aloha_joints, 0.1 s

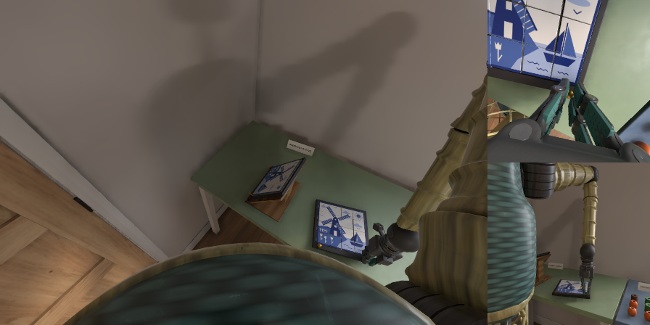R joints 117 40 -28 133 -22 24 0, 278 -515 50, 0 -1 -100, -45 -90 1, 11. Torso joints 820. Camera 127 -11 883, 63 -8 -77, -12 -99 0
[2.040, 0.696, -0.485, 2.316, -0.376, 0.426, -0.004, 0.10, 0.820]

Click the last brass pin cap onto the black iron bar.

[2.040, 0.699, -0.486, 2.313, -0.378, 0.419, -0.004, 0.00, 0.819]
